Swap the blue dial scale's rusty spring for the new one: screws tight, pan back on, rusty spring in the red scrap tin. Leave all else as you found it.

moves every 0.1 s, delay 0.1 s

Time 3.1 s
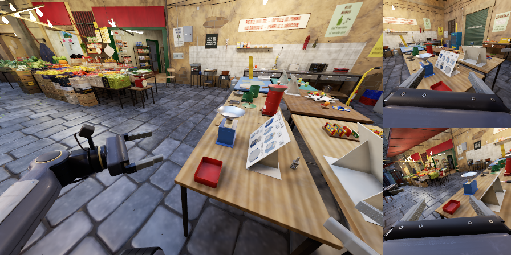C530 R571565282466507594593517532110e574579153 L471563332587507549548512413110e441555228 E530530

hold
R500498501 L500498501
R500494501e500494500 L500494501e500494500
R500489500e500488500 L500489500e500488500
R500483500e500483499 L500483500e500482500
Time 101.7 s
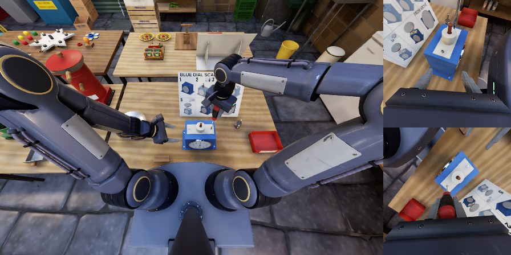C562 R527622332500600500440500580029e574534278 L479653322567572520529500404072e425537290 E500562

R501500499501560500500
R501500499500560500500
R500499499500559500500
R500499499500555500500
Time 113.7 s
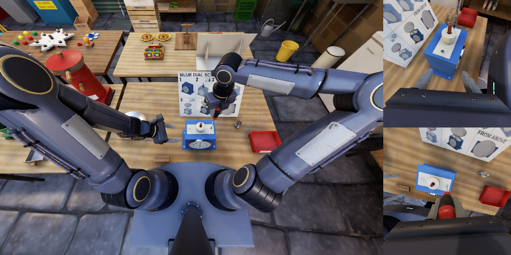C562 R527622332501600500599499512029e592549292 L479653322567572520529500404072e425537290 E500562

R500499499500558500500
R500499499500558500500e489489490
R500499499500558500500
R500500499500558500500
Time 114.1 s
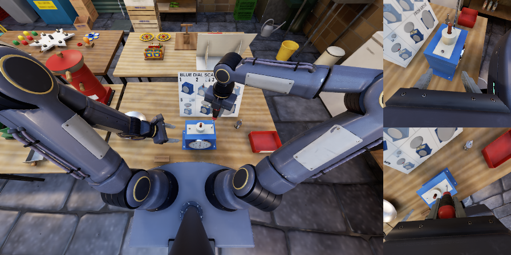C562 R527622332501600500575499434029e587543288 L479653322567572520529500404072e425537290 E500562

R500499499500559500500
R500499498500558500500
R500499499500558500500
R500500499500559500500
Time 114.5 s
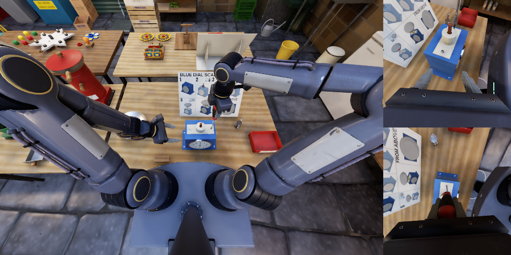C562 R527622332500600499502499400029e583539284 L479653322567572520529500404072e425537290 E500562

R500500499500559500500e494496496
R500499499500558500500
R500499499500558500500
R500499499500558500500
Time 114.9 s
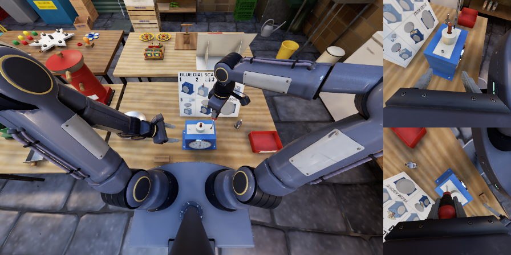C562 R527622332500600499427499432029e580537281 L479653322567572520529500404072e425537290 E500562

R500500499500558500500
R500500499500558500500
R500499499500558500500
R500499499500558500500
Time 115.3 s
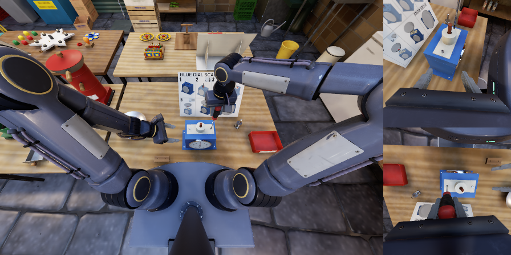C562 R527622333499600500400499509029e577535279 L479653322567572520529500404072e425537290 E500562

R500499499500558500500
R500499499500559500500
R500499499500560500500e498499498
R500499499501560500500
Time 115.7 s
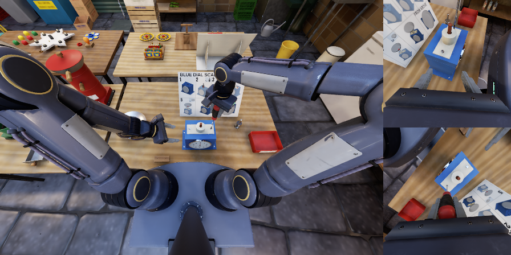C562 R527622333499600500431500573029e575534278 L479653322567572520529500404072e425537290 E500562

R501500499500558500500
R500500498500559500500
R500499499500559500500
R500499499501554500500
